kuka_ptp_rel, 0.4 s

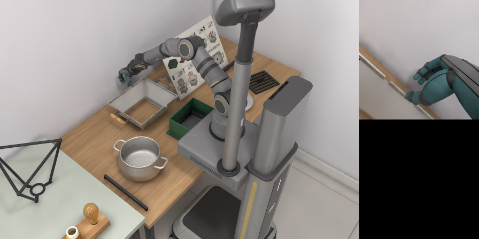R joints 13 57 19 76 125 -13 -138, 664 9 138, 5 0 -100, 100 0 5, 26, tips 13 20 104, 18 59 106, 4 59 106. Torso joints 575. Base. Camera -494 948 1396, 45 -53 -72, -76 -65 0

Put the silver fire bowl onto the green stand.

PTP_REL {A1 2.34, A2 7.90, A3 5.80, A4 -7.37, A5 1.12, A6 -6.59, A7 -6.77}
GRIP(26.3)
